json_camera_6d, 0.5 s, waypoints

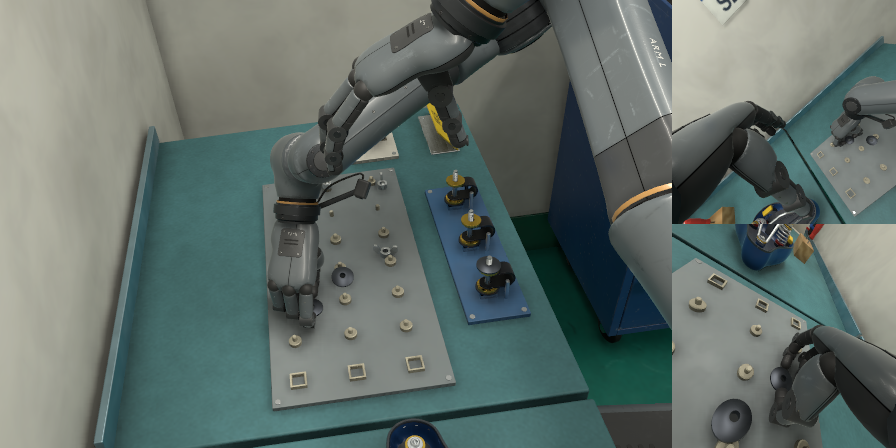R -40 125 1001, 9 75 66, -21 66 -72, 16, tips 17 23 108, 26 67 109, 6 44 74, -13 40 67. L 59 -82 664, 8 74 66, 100 -6 -7, 96, tips 17 13 122, 29 -106 123, 6 -107 125, -18 -107 121. Camera 753, -8 -74 -66
{"right": {"position": [-0.040, 0.125, 1.001], "rotation": [0.974, 0.076, -0.214, -0.211, 0.657, -0.724], "gripper": 0.016, "thumb": [0.017, 0.023, 0.108], "index": [0.026, 0.067, 0.109], "middle": [0.006, 0.044, 0.074], "ring": [-0.013, 0.040, 0.067]}, "left": {"position": [0.059, -0.082, 0.664], "rotation": [0.012, -0.666, 0.745, 0.996, -0.055, -0.066], "gripper": 0.096, "thumb": [0.017, 0.013, 0.122], "index": [0.029, -0.106, 0.123], "middle": [0.006, -0.107, 0.125], "ring": [-0.018, -0.107, 0.121]}}

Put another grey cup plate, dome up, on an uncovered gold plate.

{"right": {"position": [-0.040, 0.125, 1.002], "rotation": [0.974, 0.076, -0.215, -0.211, 0.658, -0.723], "gripper": 0.000, "thumb": [0.018, 0.027, 0.107], "index": [0.026, 0.062, 0.108], "middle": [0.006, 0.044, 0.070], "ring": [-0.013, 0.040, 0.062]}, "left": {"position": [0.059, -0.082, 0.664], "rotation": [0.012, -0.666, 0.745, 0.996, -0.055, -0.066], "gripper": 0.096, "thumb": [0.017, 0.013, 0.122], "index": [0.029, -0.106, 0.123], "middle": [0.006, -0.107, 0.125], "ring": [-0.018, -0.107, 0.121]}}
